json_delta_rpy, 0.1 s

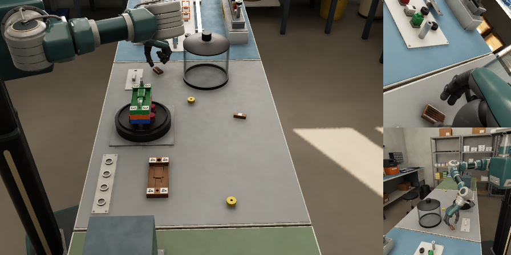R 469 190 45, 0 0 -100, 97 23 0, 34, tips 15 22 124, 23 71 125, 6 71 125, -10 40 66, -21 39 60. Base. Camera 106 -1089 832, 28 71 -65, 93 -37 0

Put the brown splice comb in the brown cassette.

{"arm": {"position": {"x": 0.7, "y": -0.1, "z": -9.8}, "grip": 0.26}}
